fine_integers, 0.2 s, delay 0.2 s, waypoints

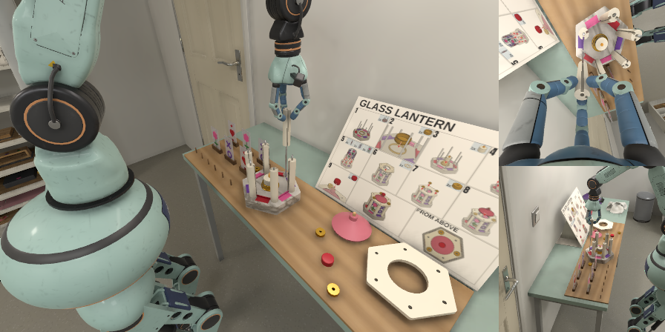R 439 -99 255, 2 0 -100, -54 84 -1, 16, tips 0 -15 145, 14 8 145, -15 9 145. Base. Camera 28 -536 513, 44 69 -58, 81 -58 -7
43926,-9950,25492,-8789,29964,-53,1632,0,-1545,14546,1382,825,14537,-1455,868,14545,0,0,0

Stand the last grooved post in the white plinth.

43909,-10006,24613,-8763,29933,-58,124,0,-577,14082,216,102,13859,-148,65,13842,49,-28,7
